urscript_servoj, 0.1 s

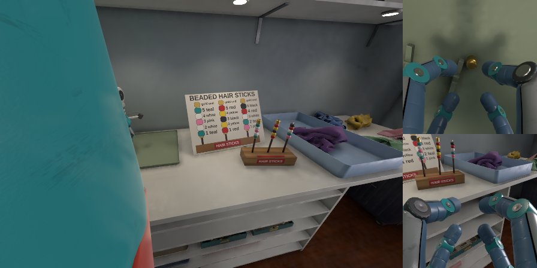R joints -11 21 -56 107 -101 -23 -120, 319 -28 141, 85 53 0, 38 -61 -70, 30, tips 0 -22 123, 22 0 123, 0 21 123, -22 0 123. L joints 6 97 -80 69 -29 32 -109, 112 757 69, 1 0 -100, 67 -74 0, 38, tips 0 26 123, 26 0 124, 0 -25 123, -25 0 123. Torso joints 561. Base. Head 58 28. Camera 124 78 404, 47 75 -47, 85 -53 0
servoj([-0.1844, 0.3717, -0.9736, 1.8733, -1.7595, -0.4079, -2.1011]) # right
rq_move(195) # right
set_thumb([0.000, -0.022, 0.123]) # right
set_index([0.022, 0.000, 0.123]) # right
set_middle([0.000, 0.021, 0.123]) # right
set_ring([-0.022, 0.000, 0.123]) # right
servoj([0.1085, 1.6996, -1.3967, 1.1987, -0.5100, 0.5649, -1.9068]) # left
rq_move(179) # left
set_thumb([0.000, 0.026, 0.123]) # left
set_index([0.026, 0.000, 0.124]) # left
set_middle([0.000, -0.025, 0.123]) # left
set_ring([-0.025, 0.000, 0.123]) # left
set_torso([0.561])
set_base([0.000, 0.000, 0.0000])
set_head([1.0135, 0.4884])

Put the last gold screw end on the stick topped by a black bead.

rq_move(196) # right
set_index([0.021, 0.000, 0.123]) # right
set_ring([-0.021, 0.000, 0.123]) # right
servoj([0.1112, 1.6902, -1.4002, 1.2007, -0.5187, 0.5545, -1.8979]) # left
set_index([0.026, 0.000, 0.123]) # left
set_ring([-0.026, 0.000, 0.123]) # left
